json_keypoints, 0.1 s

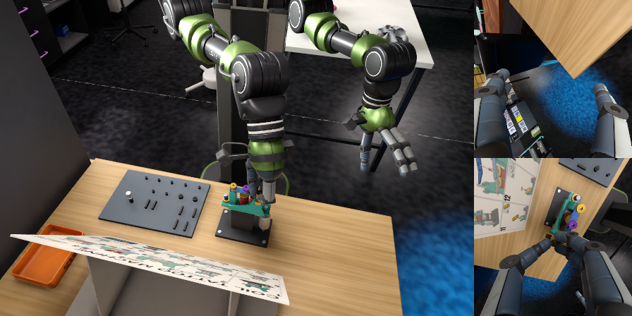R 569 138 1042, -4 -3 -100, -91 -42 5, 3, tips 0 -11 145, 12 10 146, -12 9 147. L 413 404 1008, 61 33 -72, -63 -34 -69, 126, tips 0 75 145, 12 -74 147, -12 -74 147. Base. Camera 952 165 1533, -68 -13 -72, -20 98 1
{"right": {"points": [574.1, 141.1, 1161.5, 579.4, 142.7, 1041.0, 558.3, 133.0, 1042.2], "thumb": [0.0, -10.9, 144.9], "index": [11.5, 9.8, 146.0], "middle": [-11.5, 9.0, 146.7]}, "left": {"points": [339.4, 364.3, 1094.7, 366.4, 379.3, 957.6, 458.7, 429.4, 1059.2], "thumb": [0.0, 75.2, 145.4], "index": [11.5, -74.0, 146.5], "middle": [-11.5, -74.0, 146.5]}, "base": [0.0, 0.0, 0.000]}

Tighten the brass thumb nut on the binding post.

{"right": {"points": [575.2, 136.6, 1160.5, 579.3, 136.1, 1040.2, 558.9, 136.6, 1041.2], "thumb": [0.0, -2.5, 140.9], "index": [11.5, 3.3, 143.5], "middle": [-11.5, 0.6, 142.7]}, "left": {"points": [339.8, 363.8, 1094.7, 366.7, 378.9, 957.7, 459.1, 429.0, 1059.2], "index": [11.5, -74.1, 146.5], "middle": [-11.5, -74.1, 146.5]}, "base": [0.0, -0.1, 0.000]}
